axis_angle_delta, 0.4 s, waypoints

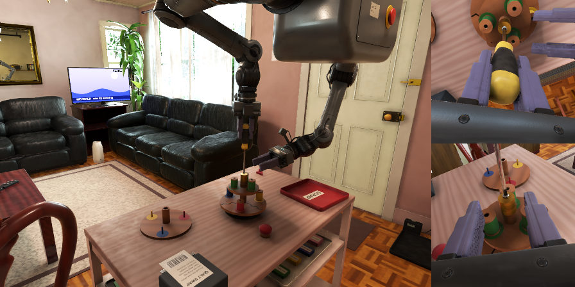R 285 -116 986, 40 88 -26, 91 -42 0, 47. L 315 -61 1104, 0 1 -100, -62 -78 -1, 27. Base. Camera -292 661 1330, 70 -66 -27, -69 -73 1

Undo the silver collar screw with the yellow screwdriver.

right position: -0.1 0.0 0.0
left position: 0.0 0.0 -0.4; rotation: -0.01 0.00 1.00 53.5; gripper: 1.8
base: 0.0 0.0 0.0
